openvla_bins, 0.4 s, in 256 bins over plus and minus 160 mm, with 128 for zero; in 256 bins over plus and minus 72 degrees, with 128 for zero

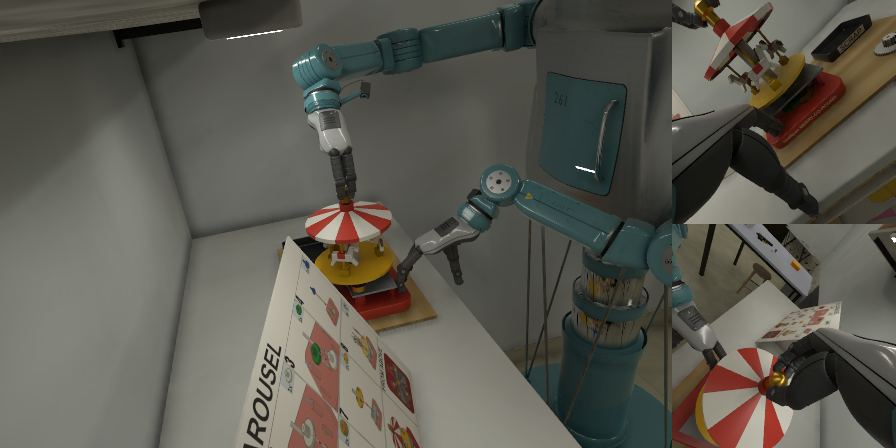R 14 -64 808, 13 89 44, 9 44 -90, 20, tips 16 29 125, 25 64 125, 6 65 125. L 181 111 868, -2 91 41, 98 -6 20, 96, tips 15 12 123, 23 -106 124, 7 -106 125. Base. Camera 1338, -13 -89 -44

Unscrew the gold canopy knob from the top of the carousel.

128 128 128 136 186 157 75 128 124 128 128 132 128 128 131 128 128 128 128 128 128 128 255 128 128 128 128 128 128 128 128 128 128 128 128
